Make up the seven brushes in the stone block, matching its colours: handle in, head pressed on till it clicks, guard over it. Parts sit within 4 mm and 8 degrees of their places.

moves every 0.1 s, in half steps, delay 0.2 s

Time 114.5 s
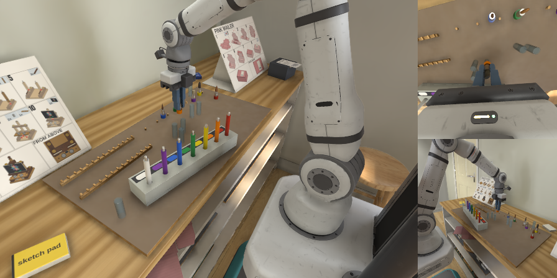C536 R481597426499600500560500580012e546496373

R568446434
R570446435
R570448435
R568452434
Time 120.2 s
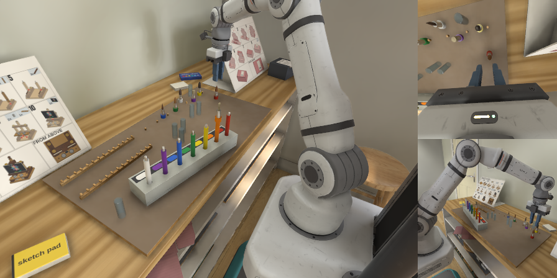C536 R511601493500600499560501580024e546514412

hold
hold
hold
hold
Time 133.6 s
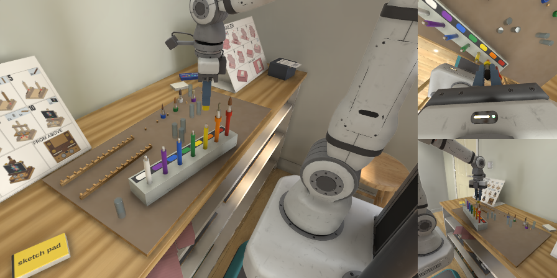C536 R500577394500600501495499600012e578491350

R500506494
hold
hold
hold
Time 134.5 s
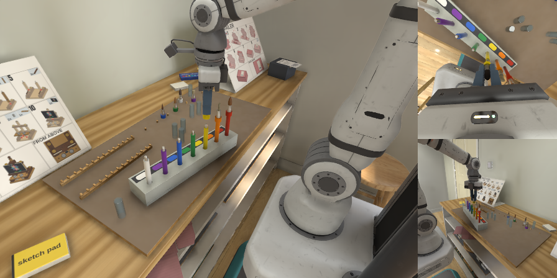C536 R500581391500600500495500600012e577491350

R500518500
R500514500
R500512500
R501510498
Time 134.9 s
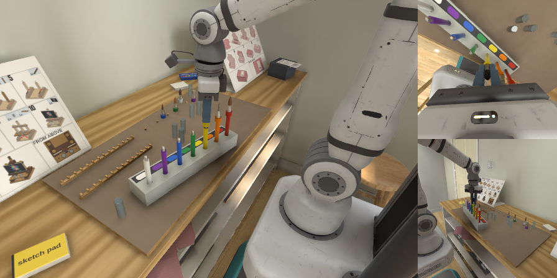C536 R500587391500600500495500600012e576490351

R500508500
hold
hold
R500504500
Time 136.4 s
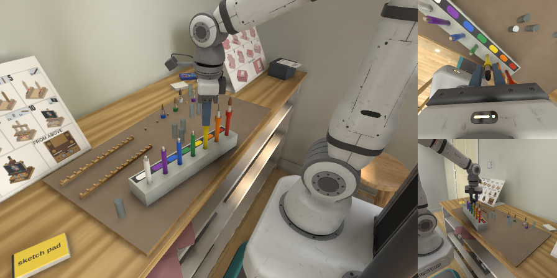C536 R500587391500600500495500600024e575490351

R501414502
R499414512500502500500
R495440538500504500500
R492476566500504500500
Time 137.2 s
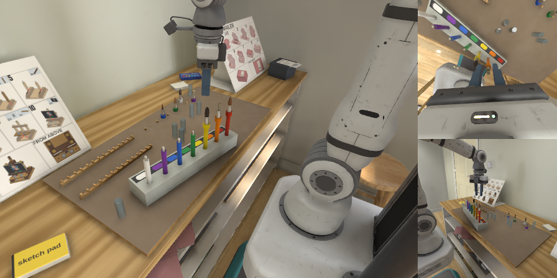C536 R498571405500600499498501600024e571490354

R484536608502506501500
R484536608502506499500
R484538608502504499500
R484538608502504501500
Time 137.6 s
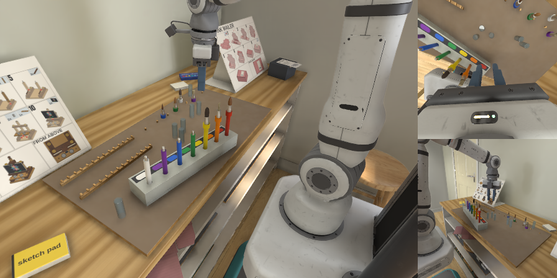C536 R495578426500600499502501600024e558492367

R485536606500506500500
R485536606500506500500
R485536606502506501500
R485536606
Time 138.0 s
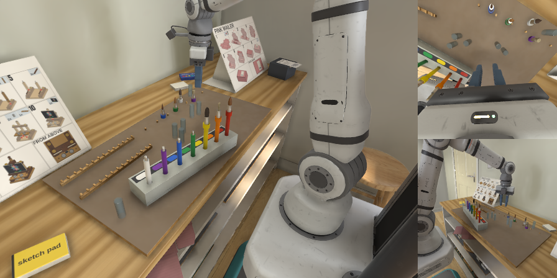C536 R492586447500600499506501600024e548498382

R485536606502504501500
R485536606500506500500
R486538602
R488540594502504501500
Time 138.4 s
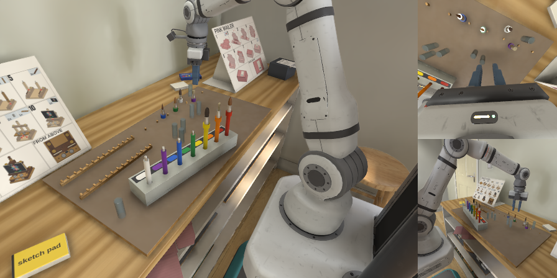C536 R489593468500600499509501600024e540508398

R490542564502504501500
R495540534
R497524510
R499510502
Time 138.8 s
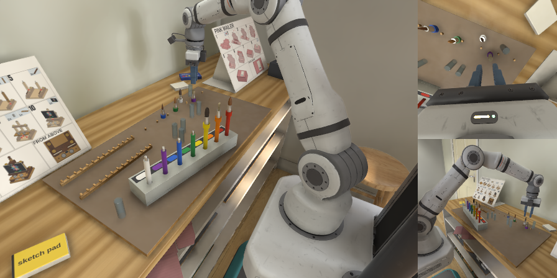C536 R487601484500600499512501599024e535517410

hold
hold
hold
R500524500
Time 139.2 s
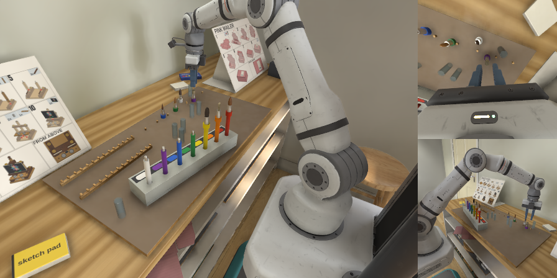C536 R487603485500600500512500599024e535517410

R500550500
R500566500
R500560500
R500540500
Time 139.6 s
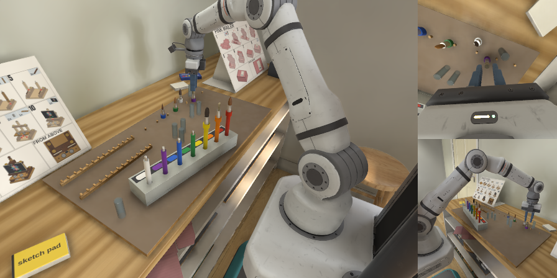C536 R487611485500600500512500599024e534519412

R500522500500500500485
R500508500
hold
hold
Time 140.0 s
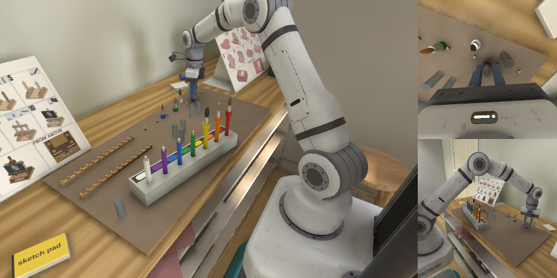C536 R487617485500600500512500599018e533521413

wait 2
R500500500500500500497
R500500500500500500497
R500500500500500500497
R500500500500500500504
hold
R501486496
R500458492
R497434472
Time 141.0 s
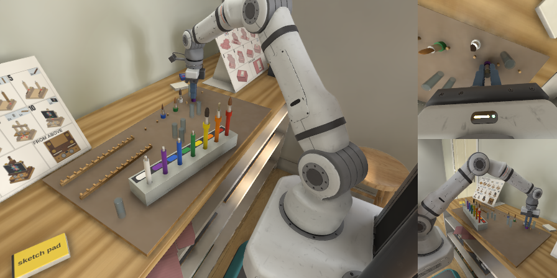C536 R487617485500600500512500599012e533521413

R494424446
R492432419
R492444404
R490458395
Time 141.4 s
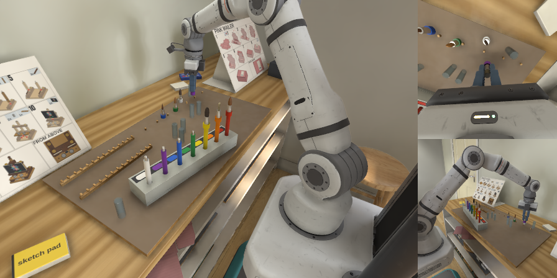C536 R486603476500600500512500599012e536512404

R491466392
R489470391
R490472389
R489474391
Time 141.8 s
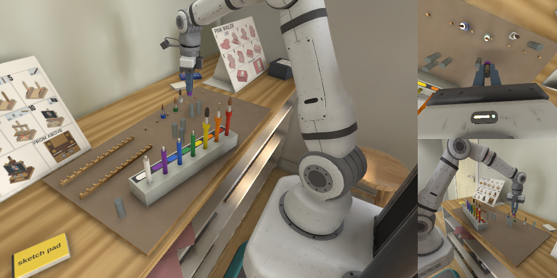C536 R484596455500600500512500599012e541503389

R492474390
R489474391
R489474391
R489474391
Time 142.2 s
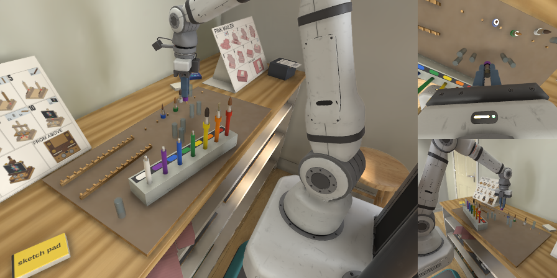C536 R481591433500600500512500599012e546496375

R490474389
R490474389
R490474389
R489474391
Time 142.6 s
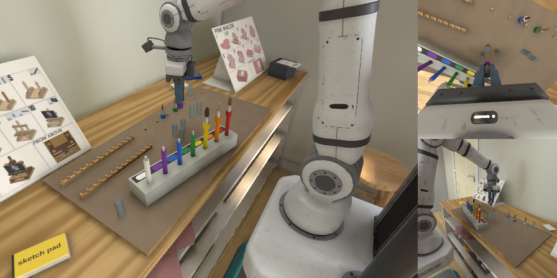C536 R479586410500600501512500599012e553493364

R489474391
R489474391
R490474389
R490478389
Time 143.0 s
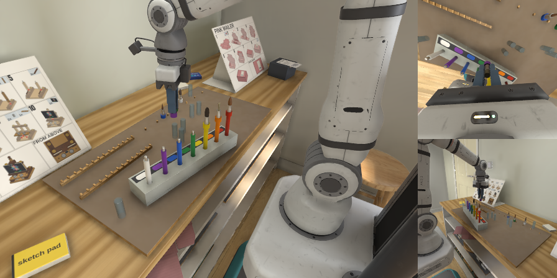C536 R477580389500600500512500599012e560491357

R489484393
R490496410
R493510438
R497518468
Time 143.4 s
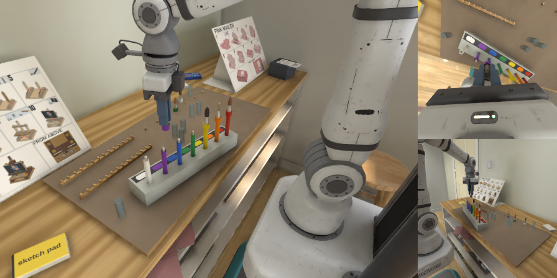C536 R475577368500600501512499599012e564491354

hold
hold
hold
hold
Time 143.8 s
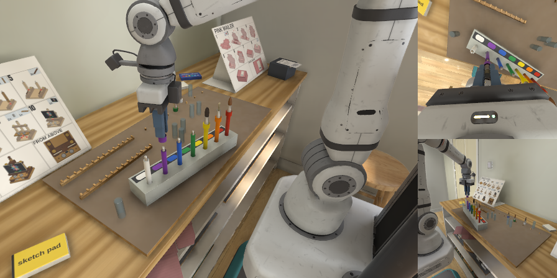C536 R475580364500600500512500599012e563491354

R500516500
R500532500
R500536500
R500526500
R500518500
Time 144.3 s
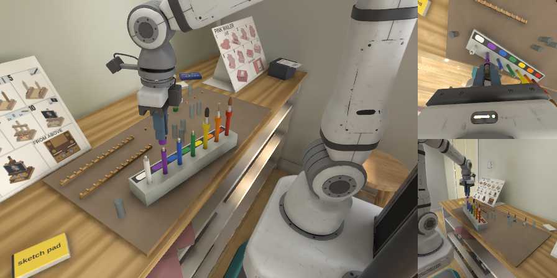C536 R475584364500600500512500599012e561491354

R500514500
R500512500
R500510500
R500508500
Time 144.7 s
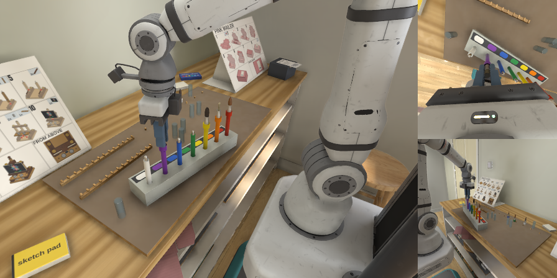C536 R475587364500600500512500599012e560491354

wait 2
R498504499
R498502499500500500512
R500500500
hold
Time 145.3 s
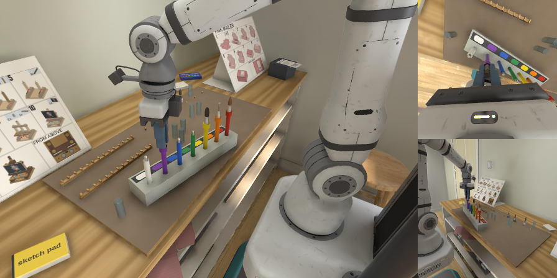C536 R475588363500600500512500599012e560491354

R500498500
hold
hold
hold
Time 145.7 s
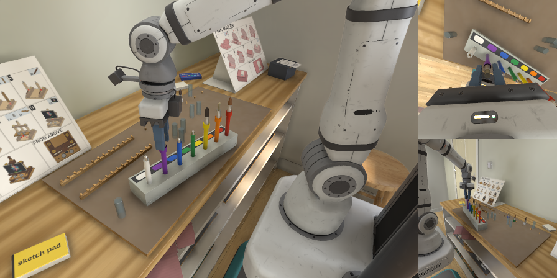C536 R475587363500600500512500599024e560491354

hold
hold
R500470500
R500438500
R501412504
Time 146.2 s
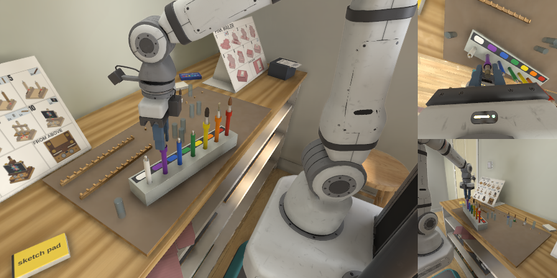C536 R475587363500600500512500599024e560491354

R498414514500498500500
R492444542500496500500
R486482571500494500500
R482516595501494498500
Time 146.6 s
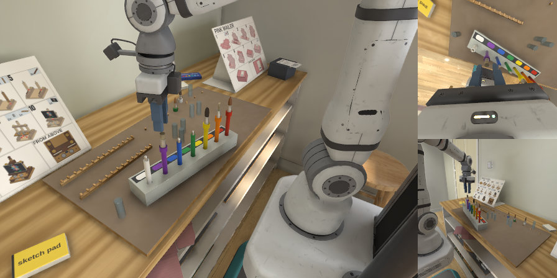C536 R474571365500600500511500599024e565491354

R481532605501494498500
R482540607500496500500
R482542607500496500500
R480540607502494501500
